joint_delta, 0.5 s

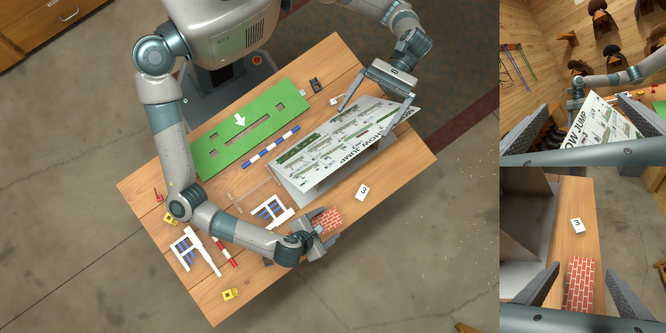R joints 59 21 -46 77 -98 83 -47, 713 -26 896, 2 64 -77, 100 -3 0, 86. L joints 22 44 2 135 -82 56 -29, 506 164 1145, 41 -91 -7, -89 -39 -23, 128. Torso joints 668. Base. Camera 597 -256 2292, -12 8 -99, 51 86 1

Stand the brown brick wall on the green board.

R486484489481488480484500 B500500500
